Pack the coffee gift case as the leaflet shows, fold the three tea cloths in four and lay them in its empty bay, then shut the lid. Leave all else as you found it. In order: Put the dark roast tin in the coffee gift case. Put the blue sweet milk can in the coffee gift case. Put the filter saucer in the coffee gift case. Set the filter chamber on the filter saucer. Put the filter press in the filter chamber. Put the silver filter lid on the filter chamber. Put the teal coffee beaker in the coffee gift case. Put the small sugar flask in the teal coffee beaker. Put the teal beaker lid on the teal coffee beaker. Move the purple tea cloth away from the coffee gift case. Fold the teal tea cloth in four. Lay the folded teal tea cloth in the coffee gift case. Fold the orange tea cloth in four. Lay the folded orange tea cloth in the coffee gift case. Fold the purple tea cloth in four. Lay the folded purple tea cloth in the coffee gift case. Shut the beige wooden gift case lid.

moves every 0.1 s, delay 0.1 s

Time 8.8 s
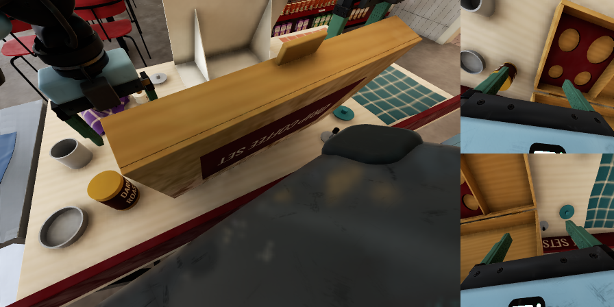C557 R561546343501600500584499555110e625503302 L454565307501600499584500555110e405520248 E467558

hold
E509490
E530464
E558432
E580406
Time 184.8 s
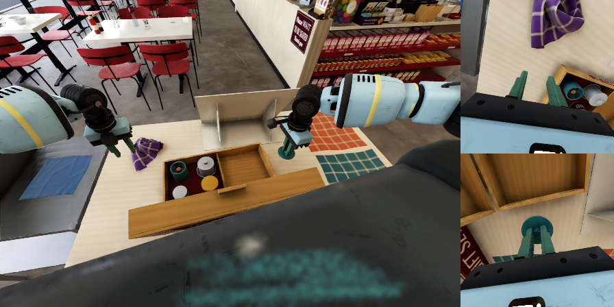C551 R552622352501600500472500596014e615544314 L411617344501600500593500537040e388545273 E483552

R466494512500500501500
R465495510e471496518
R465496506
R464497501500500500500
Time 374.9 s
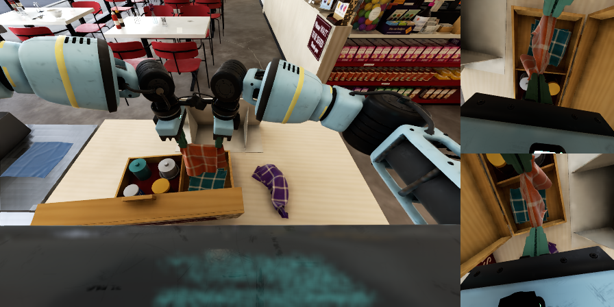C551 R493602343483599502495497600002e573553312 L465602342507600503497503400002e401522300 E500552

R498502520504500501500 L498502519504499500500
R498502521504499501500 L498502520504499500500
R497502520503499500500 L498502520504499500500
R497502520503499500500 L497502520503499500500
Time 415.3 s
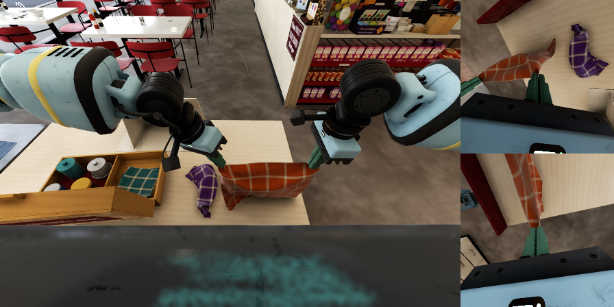C551 R558589313499600501499499600002e630545283 L497589313543590500423536553002e399524299 E500552

R506483482 L500483482501504500500e498485494
R504485481 L499485482e498489495
R503487482 L499486482
R502491484 L499492483
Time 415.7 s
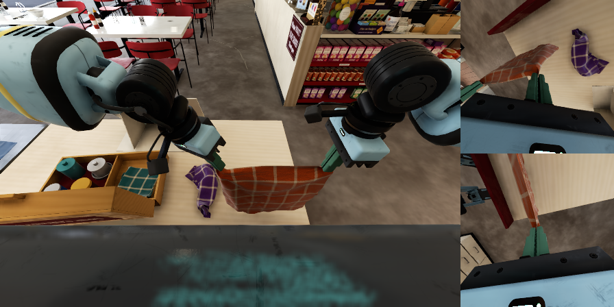C551 R560582305500600500500500600002e632542280 L497582305543590500426535557002e397519297 E500552

R502490486 L500491486
R502493488500500500500 L500493488
R501495490 L500494490
R501496493 L500496493
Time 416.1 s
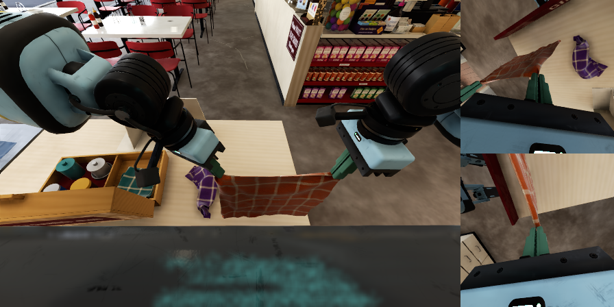C551 R561578299499600500500500600002e634540278 L497578299543590500426535557002e397516295 E500552

R501498495 L499498495
R500499498 L499499497
hold
hold
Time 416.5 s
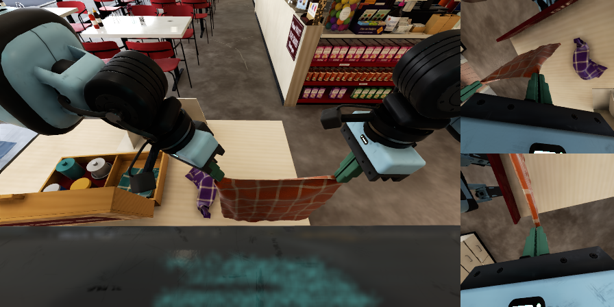C551 R561577297499600500500500600002e634539278 L497577297543590500426535557002e397516295 E500552

R501500500 L500500500
hold
hold
hold
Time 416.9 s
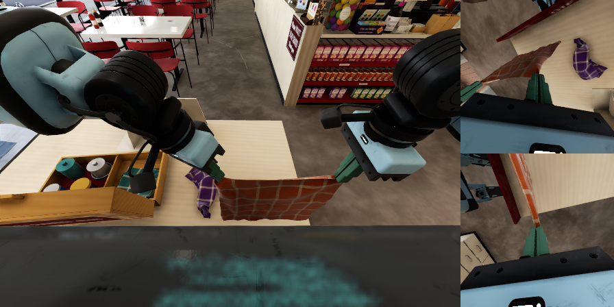C551 R561577297499600500500500600002e634539278 L497577297543590499426535557002e397516295 E500552

hold
hold
hold
hold
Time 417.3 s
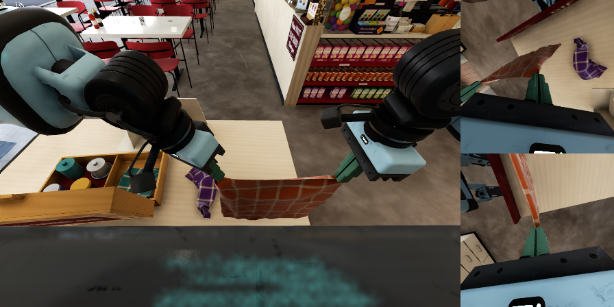C551 R561577297499600500500500600002e634539278 L497577297543590499426535557002e397516295 E500552

hold
hold
hold
hold
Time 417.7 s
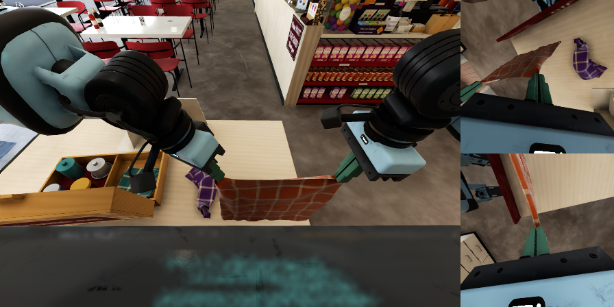C551 R561577297499600500500500600002e634539278 L497577297543590499426535557002e397516295 E500552

hold
hold
hold
hold
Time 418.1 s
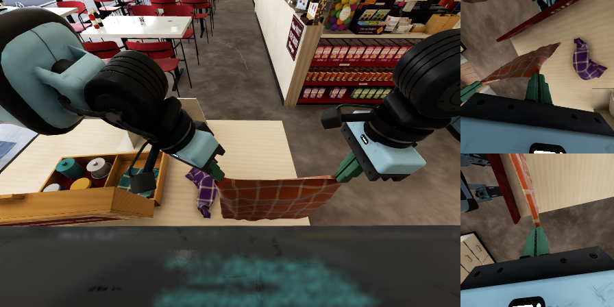C551 R561577297499600500500500600002e634539278 L497577297543590499426535557002e397516295 E500552

hold
R500502501 L499502501
R500505502 L499504502501501501500
R500507503 L500507503
R501509504 L500510504
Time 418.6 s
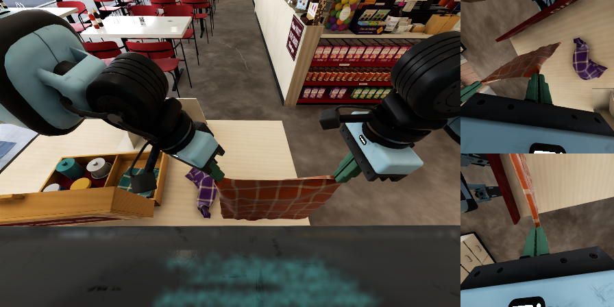C551 R561579298499600500500500600002e634540278 L497579298542591500426535558002e397517296 E500552

R501512505 L500512505501501500500
R501514507e500503499 L499514507501502500500
R501517508 L499517508501502501500
R500518510 L499518509501503501500
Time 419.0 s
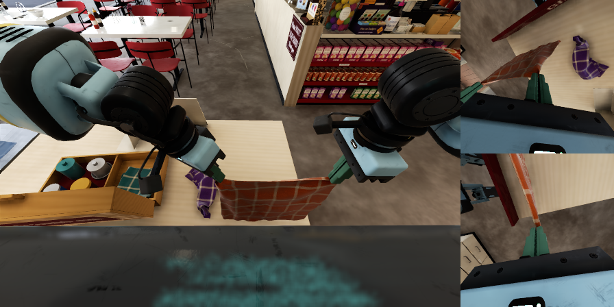C551 R561584300499600500500500600002e634543278 L497584300542591500427534560002e398520297 E500552

R500519511500500499500 L500519511501503501500
R500519513 L500519513501502501500
R501519514 L499519514501501502500
R501518515 L499519515501501502500e507506505
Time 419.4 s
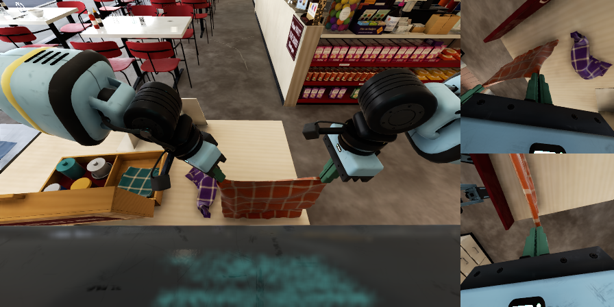C551 R561593305500600500500500600002e633547279 L497593305541591500429532562002e400525300 E500552

R501518516 L499518516501502503500
R501517517 L499517516501502503500
R500517517 L500518516501502502500
R500517517 L500518517501502502500
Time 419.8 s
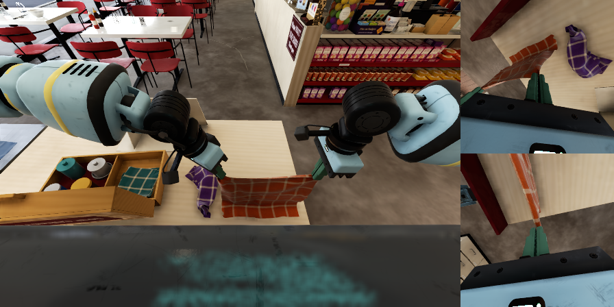C551 R561601312500600500500500600002e631550281 L497601312538592500429529564002e403529302 E500552

R501517517 L499517517
R501517517 L499517517501501502500
R500517517 L499517518501502503500
R501516518 L499516518501502503500
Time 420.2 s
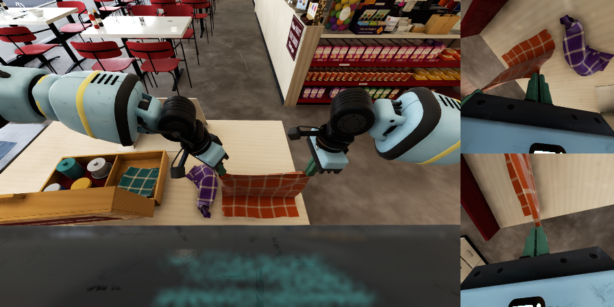C551 R561609320500600500500500600002e628554284 L497609321535594500430527566002e406533305 E500552

R501515519501501500500 L499515518501502502500
R500514520 L499514519501502502500
R500513520 L499514520501502503500
R501513521e492502509 L499513520501502503500
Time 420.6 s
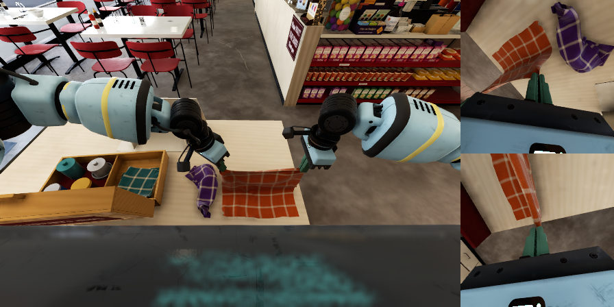C551 R561616329500600500500500600002e625557287 L497616329533595500431524568002e410538307 E500552

R501513521e491501509 L499512521501502502500
R501512521 L500513521501503502500
R501510522 L499511521501503503500
R501512521 L499513521501502503500
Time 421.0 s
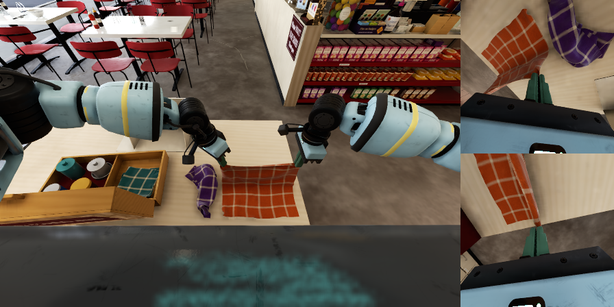C551 R561621338500600500500500600002e621558290 L497621338530595500433521571002e414542309 E500552

R501512521 L499512522501502502500
R501512521 L499511521501502502500
R500511522 L499511521501502503500
R501510522 L499510522501502503500
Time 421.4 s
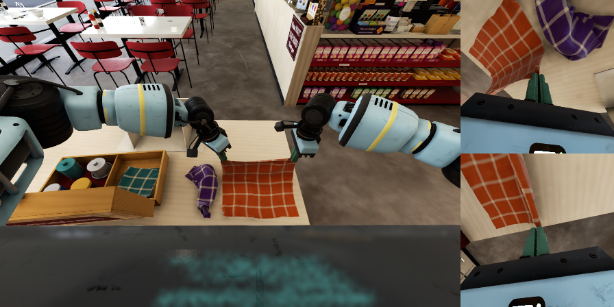C551 R561626347500600500500500600002e616560294 L497626347527596500434518573002e420546310 E500552

R501510522 L499510522501502502500
R501509523 L499509522501502502500
R501509523 L499509523
R501508523 L499508523500501502500
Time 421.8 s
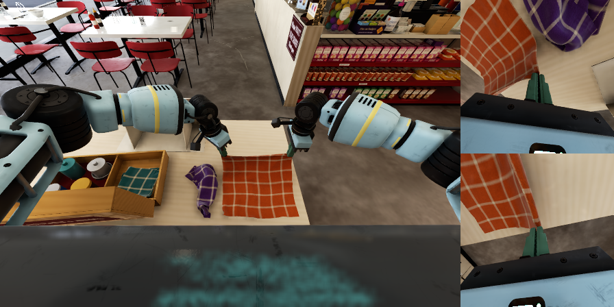C551 R561630355500600500500500600002e610563298 L497630355525597500436516575002e426551311 E500552

R500507522 L499507522500501503500
R500506521 L499506522501501503500
R501505520 L499506519501501502500
R501505518 L499505516
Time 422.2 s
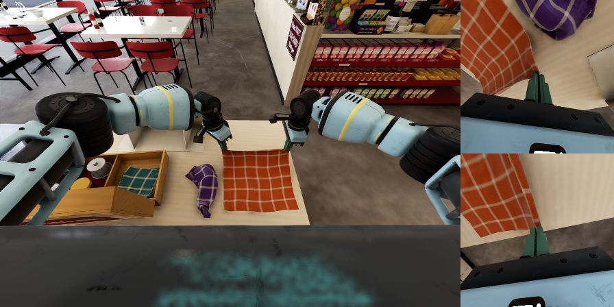C551 R561633364500600500500500600002e602564302 L497633364522597500436515576002e435555312 E500552

R501504514500500500500 L499504514501501501500
R501503511 L499503512500501502500
R501502509 L499502509
R501501507 L499501506
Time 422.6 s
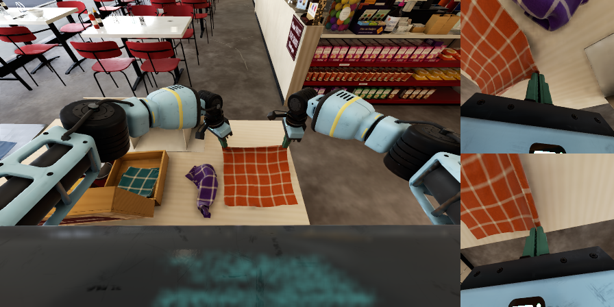C551 R561635370500600500500500600002e597565304 L497635370521598500437514576002e442557311 E500552

L499501504
hold
hold
hold
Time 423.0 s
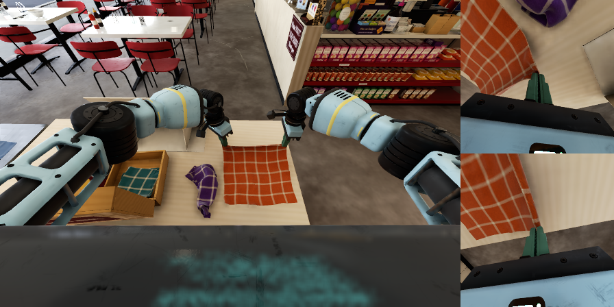C551 R561635371500600500500500600002e596565304 L497635371521598500437514576002e443558311 E500552

R501498499 L499499499
R501497497501501500500 L499498497501501500500
R501496495e508495498 L498497495
R501496493 L498496493501500501500
R501495492501500500500 L499495491502500501500
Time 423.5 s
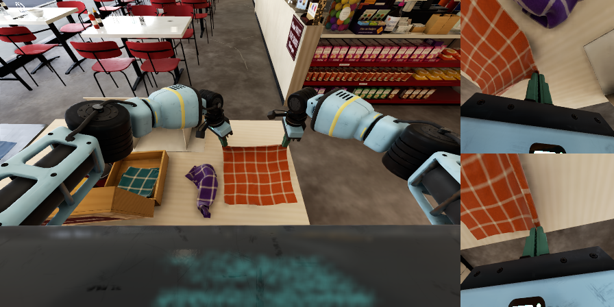C551 R561634369500600501500499600002e599564303 L497634369521598501438513577002e439556312 E500552

R501495490 L499494489502501500500
R502493488501501500500 L499493487e484486501
R501492486502501500500 L499492485502501501500e485485501
R502492484 L499492483502501501500e484486500
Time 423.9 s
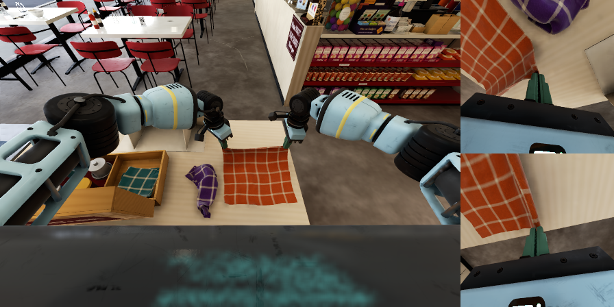C551 R561632364500600503500497600002e606563300 L497632364521598503438511578002e432551312 E500552

R502492483502500499500 L500492482502501500500
R502493483504500499500 L500494482503501500500
R502494483505501500500 L499495482505502501500
R502496482505501500500 L500495481506503501500
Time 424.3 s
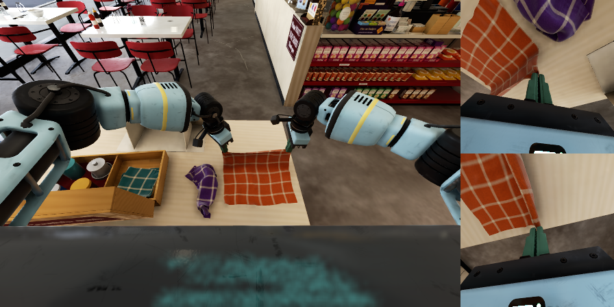C551 R561629357500600508500492600002e613562296 L497629356521598507439507579002e426546311 E500552

R502497482506500500500 L500496480507503501500
R502498482506500500500 L500498480507503501500
R502499482506501499500 L500500481507503501500
R502501482507501499500 L500501482507503501500
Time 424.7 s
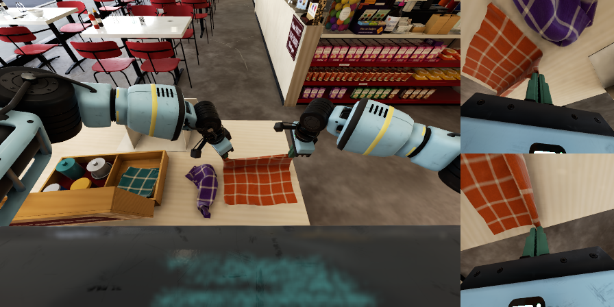C551 R561628348500598518501482598002e620562290 L498628347520596518443497582002e422541311 E500552

R503503483507500500500e514498487 L500503481508503501500
R503506483507500500500 L500505482508503502500
R503508483507501499500 L500508483508503502500
R503510483507501499500 L500510483508503502500e504501501
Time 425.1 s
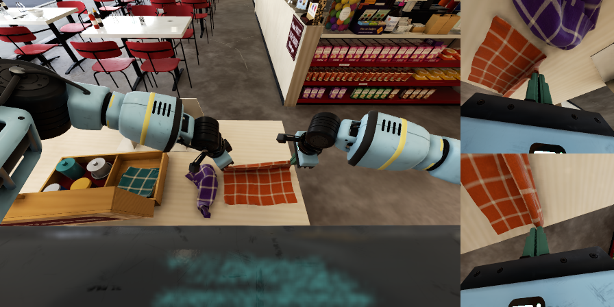C551 R562630342500596527500473596002e626562285 L498630340520594527447487584002e422540310 E500552

R502509484507501500500 L500510483508503502500
R502510483507500500500 L500509483508503502500
R502511484508500499500 L500511483508503502500
R502511484507501499500 L500512484507502502500
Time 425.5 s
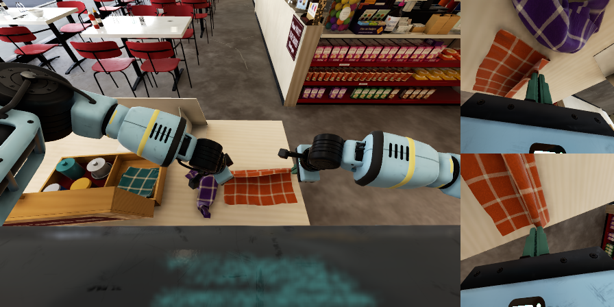C551 R562634334500593537500463593002e629565279 L498634332520591537451476584002e423543311 E500552

R502512485505501500500 L500512484506501502500
R502513486505500500500 L499513485505501502500
R501514486504500500500 L499514486504502501500e506512500
R501514486504501500500 L499514486504502501500
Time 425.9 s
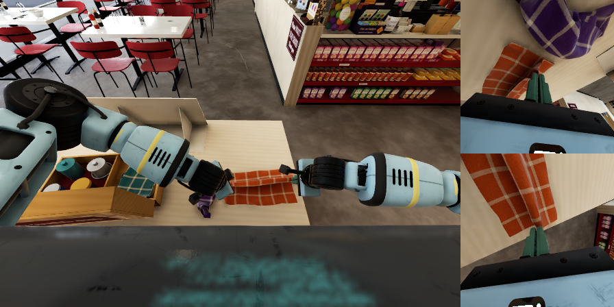C551 R562640328499590544500456590002e631569275 L498639326519588544454468583002e425549311 E500552

R502514487504501499500 L499514486504501502500
R502514488503501499500 L499515486504501502500
R502513488503501500500 L499513488504501501500
R502511489503500500500 L499512489
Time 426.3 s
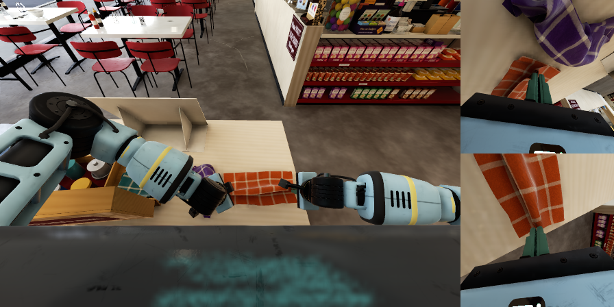C551 R562646321500587549501451587002e632573272 L499646320519585550457462582002e427556311 E500552

R501510491 L499511490501500501500
R501508494 L499509493
R501508495 L499508494
R501506496 L498506496
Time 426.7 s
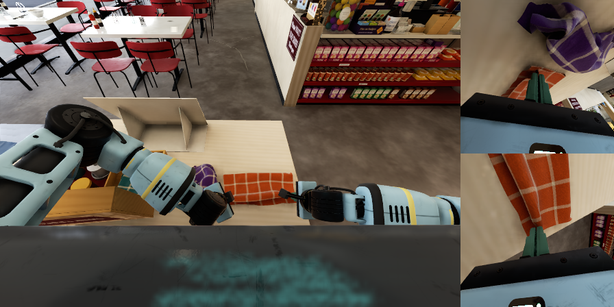C551 R562650318499587550500450587002e632575270 L499650317519584550457461581002e428560310 E500552

R501504497 L498504497e504501500
hold
hold
L499501500
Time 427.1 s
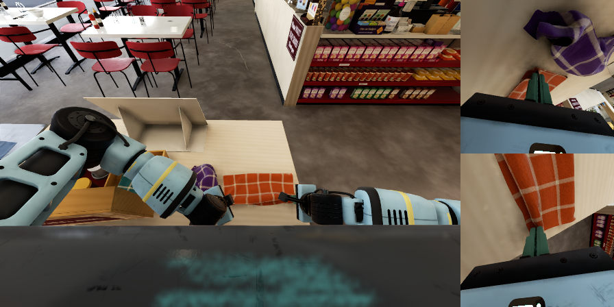C551 R562651317499587550500450587002e632575270 L499651316519584550457461581002e429561310 E500552

hold
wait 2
R501500500501501499514 L499500500500500501514
hold
R500500500
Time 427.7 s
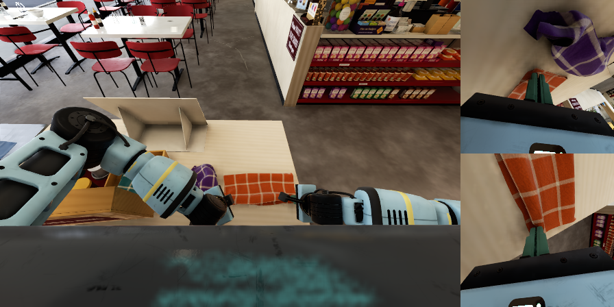C551 R563651317500586551500449586014e632576270 L498651316518584550457461581015e429561310 E500552

hold
hold
hold
R500499498498500500500 L500500497499500501500
R500499495496500501500 L500500495497500503500
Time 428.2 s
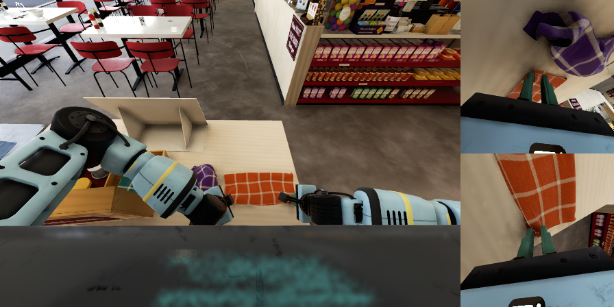C551 R563651317500587550501450587016e632576270 L498651315517585550458461582016e429560310 E500552

R500500491495500501500 L501499492495500505500
R500500488494500500500 L501499490494500506500
R500498487492499500500 L501498489492500507500
R499495487490500500500 L501495490490500507500
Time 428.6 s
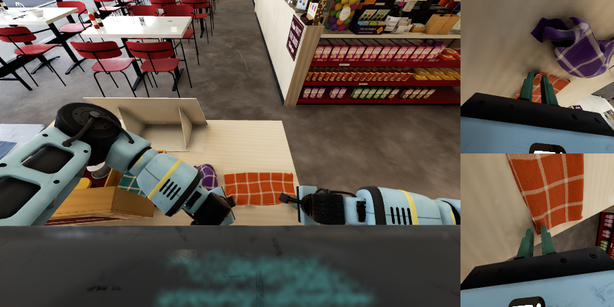C551 R563651312500591541500459591016e632574269 L499651311510590542461465585016e433558311 E500552

R499488491488501500500e500488508 L502489494489498505500
R498483495487502501500e499485511 L502483499488496503500
R497480498487503501500 L502480503487494501500
R497480498488505501500 L502481505487492500500
